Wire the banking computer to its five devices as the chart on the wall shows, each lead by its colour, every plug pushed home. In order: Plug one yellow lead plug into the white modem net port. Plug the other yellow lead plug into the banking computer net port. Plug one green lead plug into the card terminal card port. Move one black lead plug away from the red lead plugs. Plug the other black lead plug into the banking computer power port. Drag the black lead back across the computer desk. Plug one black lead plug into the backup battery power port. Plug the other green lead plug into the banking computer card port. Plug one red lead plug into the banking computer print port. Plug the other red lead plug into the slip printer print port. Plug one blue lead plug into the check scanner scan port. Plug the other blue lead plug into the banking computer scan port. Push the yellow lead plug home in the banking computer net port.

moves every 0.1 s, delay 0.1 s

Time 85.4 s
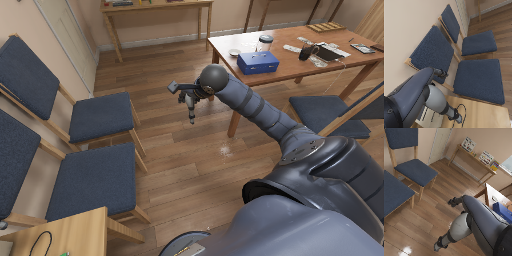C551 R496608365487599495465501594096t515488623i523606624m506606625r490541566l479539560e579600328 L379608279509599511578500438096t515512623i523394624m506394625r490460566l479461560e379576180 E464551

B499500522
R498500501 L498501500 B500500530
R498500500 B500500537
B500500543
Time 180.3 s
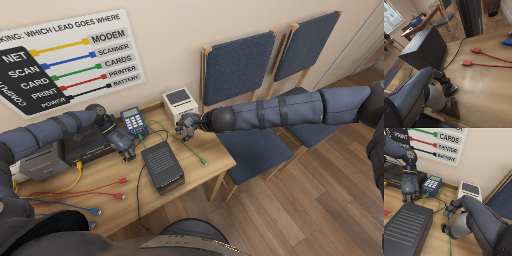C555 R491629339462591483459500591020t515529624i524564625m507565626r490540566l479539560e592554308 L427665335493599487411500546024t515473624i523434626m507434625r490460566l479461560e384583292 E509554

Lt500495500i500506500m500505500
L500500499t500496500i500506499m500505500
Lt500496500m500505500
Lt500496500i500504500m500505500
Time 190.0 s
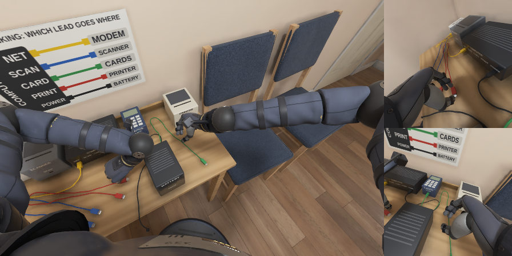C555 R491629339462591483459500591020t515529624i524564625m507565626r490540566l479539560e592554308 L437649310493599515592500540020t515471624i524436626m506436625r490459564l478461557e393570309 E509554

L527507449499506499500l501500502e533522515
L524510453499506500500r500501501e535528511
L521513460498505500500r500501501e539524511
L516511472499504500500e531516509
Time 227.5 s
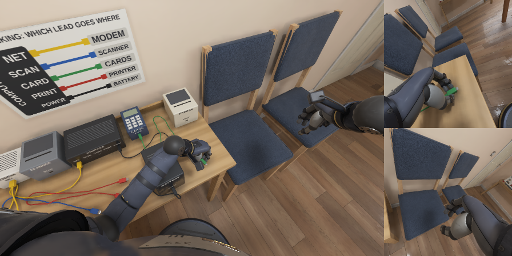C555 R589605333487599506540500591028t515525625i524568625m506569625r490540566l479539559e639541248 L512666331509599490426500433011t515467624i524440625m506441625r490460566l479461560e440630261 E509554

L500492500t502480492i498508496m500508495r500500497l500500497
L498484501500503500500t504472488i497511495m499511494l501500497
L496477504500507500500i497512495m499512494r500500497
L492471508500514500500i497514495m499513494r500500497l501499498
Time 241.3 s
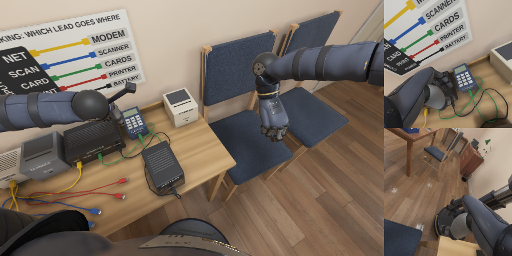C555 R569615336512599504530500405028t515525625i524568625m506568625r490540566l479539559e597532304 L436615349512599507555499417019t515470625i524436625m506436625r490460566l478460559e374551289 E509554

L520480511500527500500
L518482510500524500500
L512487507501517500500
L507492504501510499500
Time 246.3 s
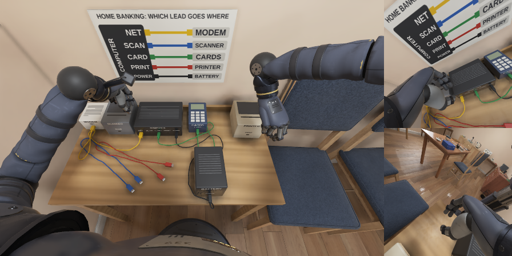C555 R569615336513599505531500405028t515525625i524568625m506568625r490540566l479539559e597531301 L445605354514599502513500401019t515470625i524436625m506436625r490460566l478460559e393601285 E509554

B506501575
B506501572
B506500567
B505500560
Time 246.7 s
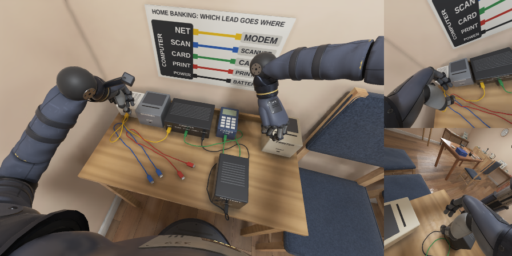C555 R569615336514599505531500405028t515525625i524568625m506568625r490540566l479539559e597531302 L445605354514599502513500401019t515470625i524436625m506436625r490460566l478460559e393601285 E509554

B504500554
L502499500 B503500547
B503500538
R501500499 B502500528
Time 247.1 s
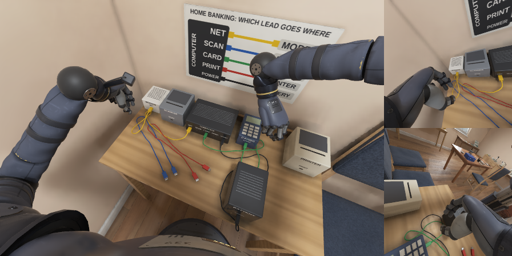C555 R569615336514599505531500405028t515525625i524568625m506568625r490540566l479539559e596531303 L446605354514599502513500401019t515470625i524436625m506436625r490460566l478460559e392601284 E509554

L501500500 B502500519
R502500499 B501500509
L502500500
hold
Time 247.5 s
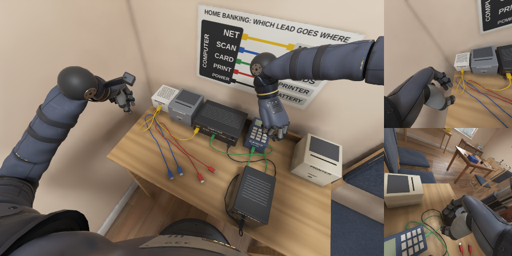C555 R569615336514599505531500405028t515525625i524568625m506568625r490540566l479539559e595531305 L446605354514599502513500401019t515470625i524436625m506436625r490460566l478460559e392601282 E509554

hold
hold
hold
R494504499500503500500
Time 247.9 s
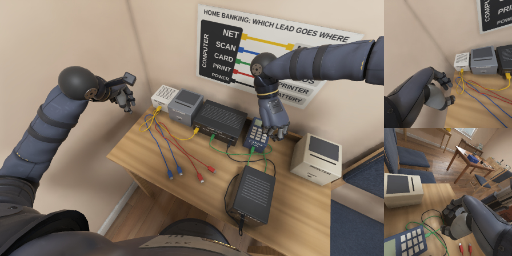C555 R569615336513599505531500405028t515525625i524568625m506568625r490540566l479539559e595531305 L446605354514599502513500401019t515470625i524436625m506436625r490460566l478460559e392601283 E509554

R487509498500507500500
R476517496500512500500
R466524494500517500500
R459530493500521500500
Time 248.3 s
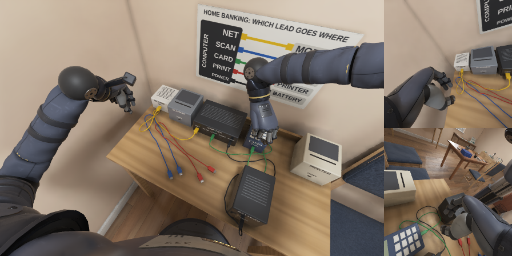C555 R561621335514599503517500401028t515525625i524568625m506568625r490540566l479539559e592535307 L446605354514599502513500401019t515470625i524436625m506436625r490460566l478460559e391601283 E509554

R455533492500523500500
R454533492500523501500
R454533492500524501500e487535505
R454534491500524501500e492543501
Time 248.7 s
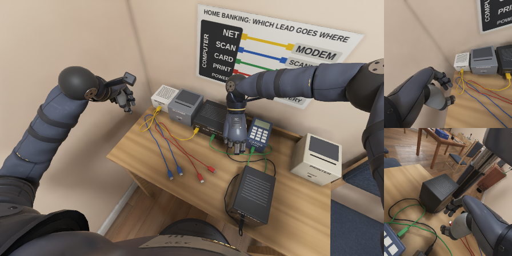C555 R542635331515599497483500402028t515525625i524568625m506568625r490540566l479539559e584546312 L446605354514599502513500401019t515470625i524436625m506436625r490460566l478460559e392601283 E509554

R454533491501523501500e490538500
R458530493501522501500
R463526494501519501500
R474519495501514501500
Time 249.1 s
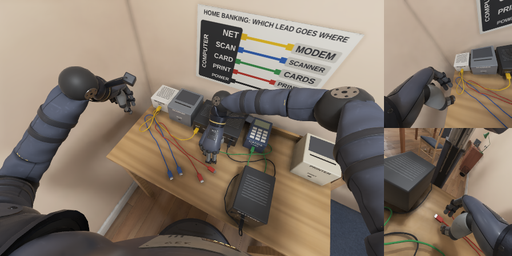C555 R522649327513599492450500413028t515525625i524568625m506568625r490540566l479539559e579562312 L446606354514599502513500401019t515470625i524436625m506436625r490460566l478460559e392601283 E509554

R484512497501509501500
R493506499
R499502500500501500500
hold
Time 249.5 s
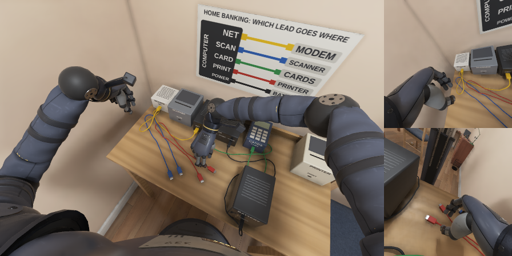C555 R516654326511599492441500420028t515525625i524568625m506568625r490540566l479539559e576567312 L446606354514599502513500401019t515470625i524436625m506436625r490460566l478460559e392601283 E509554

R500499500
R500500499
R503504498
R506510496
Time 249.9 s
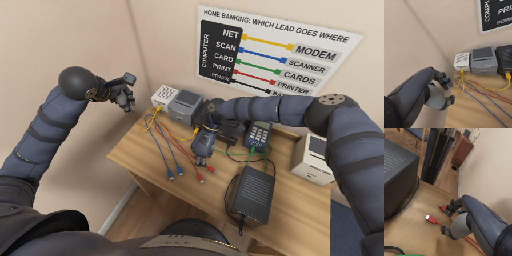C555 R516654326511599491440500420028t515525625i524568625m506568625r490540566l479539559e576567312 L446606354514599502513500401019t515470625i524436625m506436625r490460566l478460559e392601283 E509554

R509516493
R511521491500501500500
R509520492
R506515496
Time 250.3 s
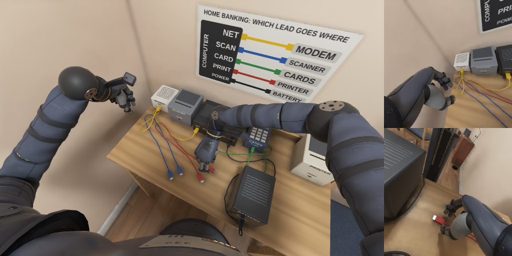C555 R520662323511599491440500420028t515525625i524568625m506568625r490540566l479539559e578570310 L446606354514599502513500401019t515470625i524436625m506436625r490460566l478460559e392601283 E509554

R503510498
R501506499
hold
hold
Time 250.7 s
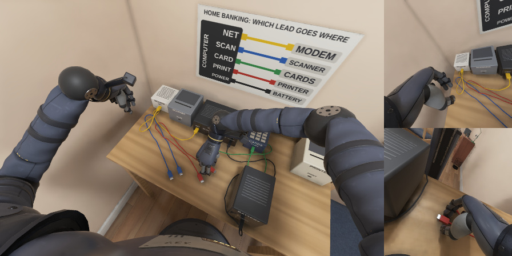C555 R521666322511599491440500420028t515525625i524568625m506568625r490540566l479539559e578573309 L446606354514599502513500401019t515470625i524436625m506436625r490460566l478460559e392601283 E509554

hold
R500500500t500509500i500492500m500492500
R500500500500499500500t500504499i500499500m500499500
Rt501513497i499495499m500495499r500501498l500501499
Rt500504500i500495500m500495500r499500500l500501500
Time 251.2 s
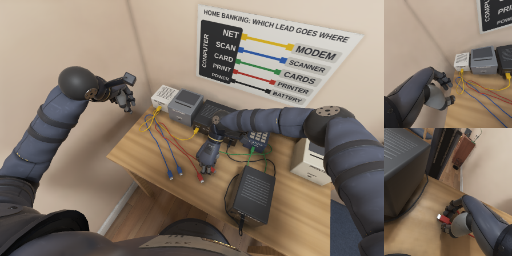C555 R521666322511599491440500420019t515531624i524565625m506565625r490540566l479539559e578574310 L446606354514599502513500401019t515470625i524436625m506436625r490460566l478460559e392601283 E509554

Rt500501501i500496501m500496501
Rt500502499i500499499m500499499r500500501
R500500500t502516494i499496498m499495497r500501498l500500498
Rt503526489i498491496m499491495r500500497
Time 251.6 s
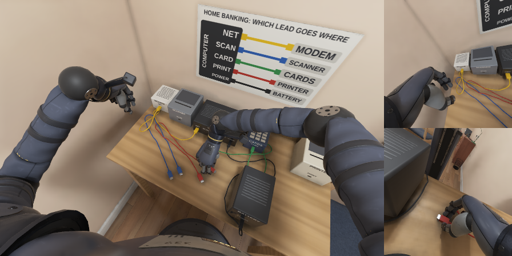C555 R521666322511599491440500420014t515533624i524562625m507562625r490540566l478540559e578573310 L446606354514599502513500401019t515470625i524436625m506436625r490460566l478460559e392601283 E509554

R500498500t503525489i498489496m499489495r500500497l501500497
R500496500t503524489i498486495m499487494r500500497
R500490500500498500500t503524490r500500497l501501498
R500484500500496500500r500500497l500500498
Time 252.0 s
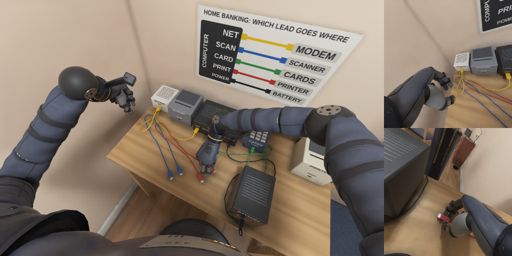C555 R521664322511599491441500419011t516537623i523563625m505562625r490540562l479540556e578573310 L446606354514599502513500401019t515470625i524436625m506436625r490460566l478460559e392601283 E509554

R501480502500491500500r500500497l500500498
R501480504500485500500
R501484505500478500500t502524489r500501497l500501498
R501489506500473500500
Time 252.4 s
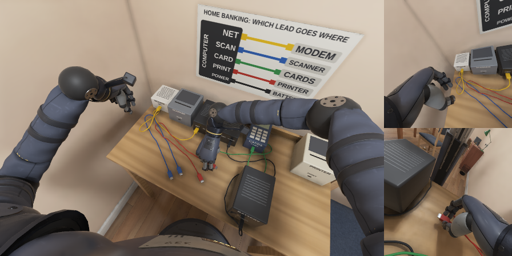C555 R521656323512599494456500410011t516536623i523563625m505562625r490540559l479540554e577568311 L446606354514599502513500401019t515470625i524436625m506436625r490460566l478460559e392601283 E509554

R501492506500471500500
R502495506500471500500r500501499l500501498
R502498506500471499500
R502499506500471499500e482505501
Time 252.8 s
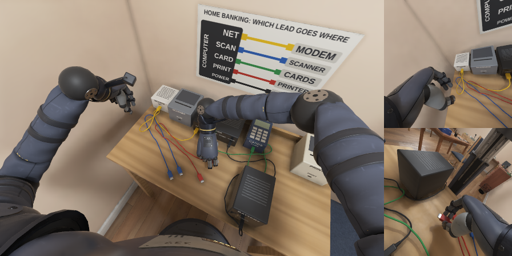C555 R522653326513599500499500400011t515536623i523563625m505562625r490541557l478542551e568565314 L446606354514599502513500401019t515470625i524436625m506436625r490460566l478460559e392601283 E509554

R502499507500471500500t502523490r499502499e490512498
R503500506500471500500e494515497
R503500506500471499500e496516496
R502500506500471499500e497514496
